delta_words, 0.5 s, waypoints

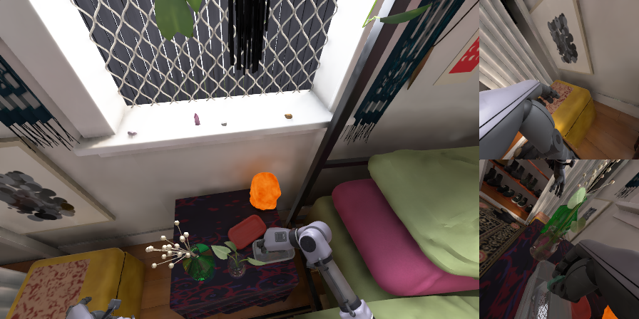R 108 784 219, -19 98 6, -98 -19 4, 9, tips 15 35 124, 21 57 126, 5 60 125, -12 43 56, -28 40 51. L -391 699 29, 2 98 17, 96 3 -29, 96, tips 15 16 121, 26 -109 123, 5 -110 124, -16 -109 120, -41 -106 100. Base. Head -21 49. Camera 1435, 0 75 66, 100 0 0

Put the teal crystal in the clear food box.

R left 1 down 45 away 1 tipaway 0 close 9t502518494i499491496m500494497r500500500l500500500 L right 0 close 1t500501499i500500500m500500500r500500500l500500500
